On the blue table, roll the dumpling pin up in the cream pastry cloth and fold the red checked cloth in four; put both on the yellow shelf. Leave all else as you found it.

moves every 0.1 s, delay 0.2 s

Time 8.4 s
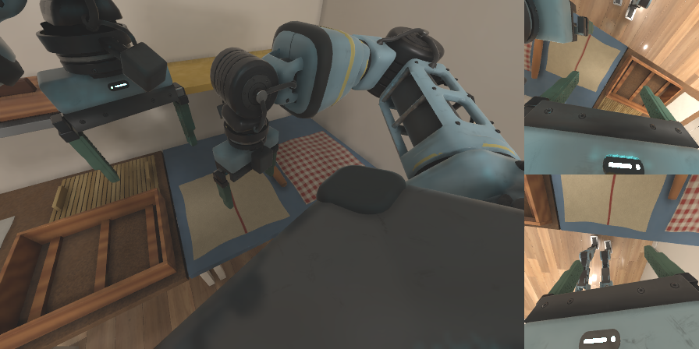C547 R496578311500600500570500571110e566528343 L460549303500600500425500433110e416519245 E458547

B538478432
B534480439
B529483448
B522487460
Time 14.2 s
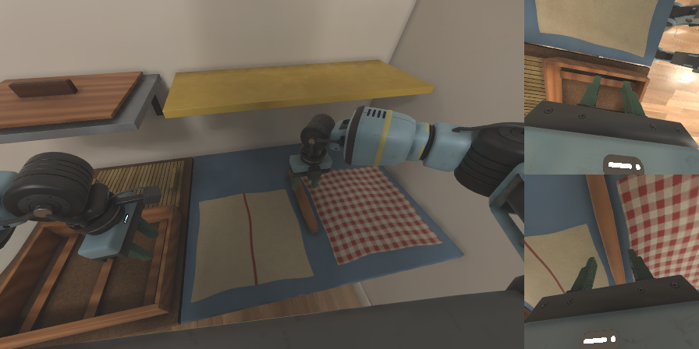C547 R537620345500600500599500515056e597549299 L440603289514599502516500401038e365543252 E494547

L500500500
R500501500
R501507500
R502514500
R502520499500501500500
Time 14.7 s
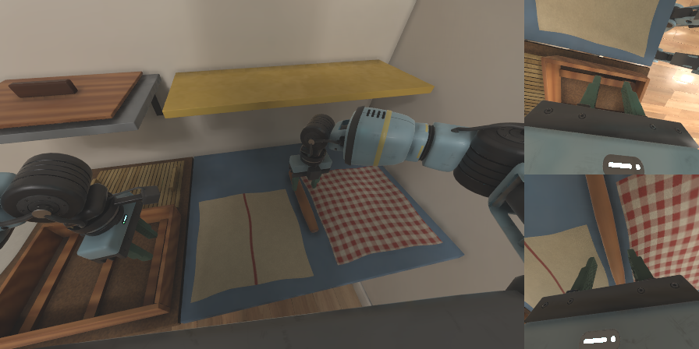C547 R537620345500600500599500515056e597549299 L439603289514599502517500401038e364544251 E494547

R502523499
R501523500
R500521500
R500516500
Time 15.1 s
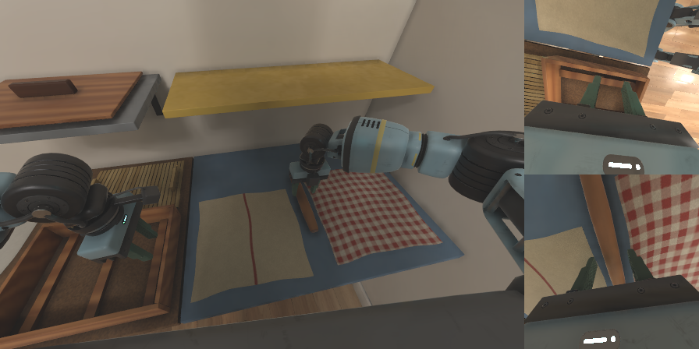C547 R538627344500600500599500514056e597553299 L439603289514599502516500401038e364544251 E494547

R500511500
R500506500
hold
hold
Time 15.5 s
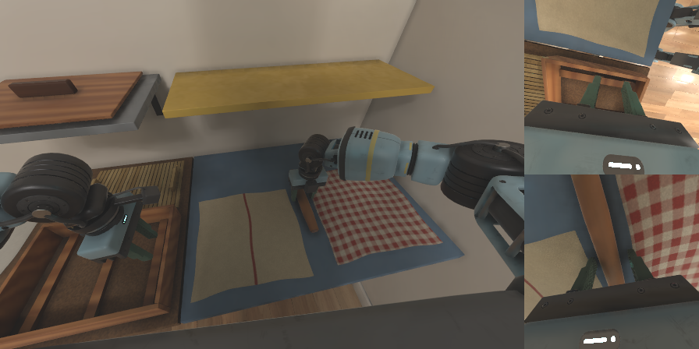C547 R538635345500600500599500514056e596557299 L439603289514599502516500401038e364544251 E494547

R500499500500500500460
R500499500500500500460
R500500500500500500460
R500500500500500500466
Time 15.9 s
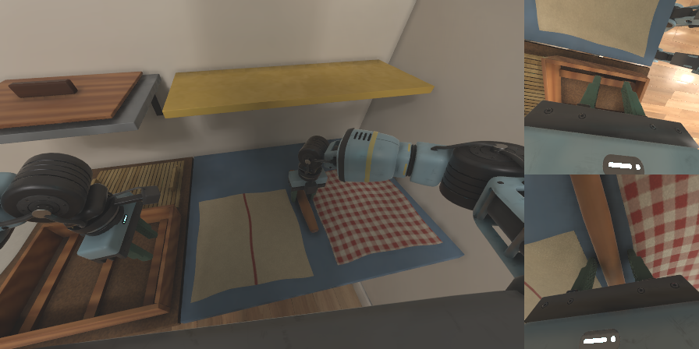C547 R538636344500600500599500514049e595557299 L439603289514599502516500401038e364544251 E494547

hold
hold
R500495500
R500489500
R499479500500501500500
